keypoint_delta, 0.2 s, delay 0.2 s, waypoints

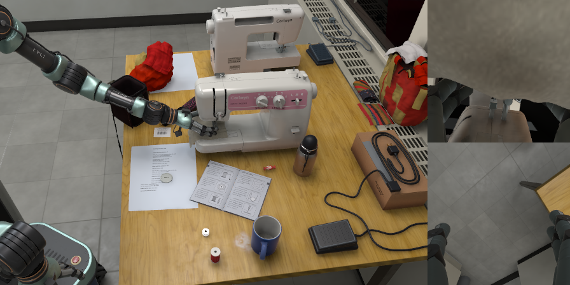R -334 861 348, 0 100 0, 46 0 89, 126, tips 0 -75 146, 12 74 147, -12 74 147. L 11 1044 1120, 93 34 11, -16 11 98, 85, tips 0 60 145, 12 -41 148, -12 -43 147. Camera 1984, 1 72 70, 100 -2 0

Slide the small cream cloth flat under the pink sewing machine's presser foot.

R501500500 L503502500498505495498503504t500498500i500499500m500500500
